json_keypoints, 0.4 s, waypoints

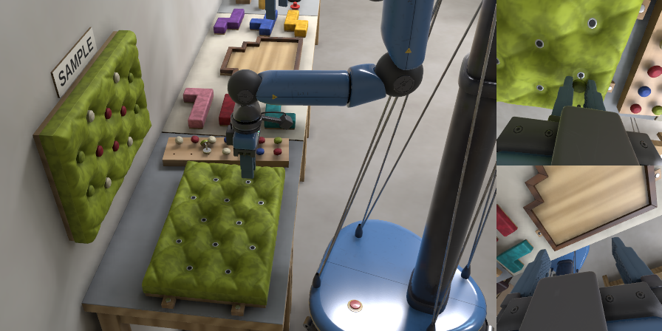R 506 -259 219, 0 0 -100, 0 -100 0, 94. L 351 333 79, 0 0 -100, 26 -97 0, 21. Base. Camera -65 1231 886, 33 -71 -63, -92 -40 -3
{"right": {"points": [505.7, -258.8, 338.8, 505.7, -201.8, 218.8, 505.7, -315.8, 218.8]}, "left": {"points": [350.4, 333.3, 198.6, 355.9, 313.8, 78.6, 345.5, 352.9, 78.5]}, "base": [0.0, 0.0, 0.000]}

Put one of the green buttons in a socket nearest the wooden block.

{"right": {"points": [505.7, -258.7, 339.0, 505.7, -201.7, 219.0, 505.7, -315.7, 219.0]}, "left": {"points": [349.9, 332.0, 194.3, 352.8, 322.3, 74.3, 347.6, 341.9, 74.3]}, "base": [0.2, -0.5, 0.000]}
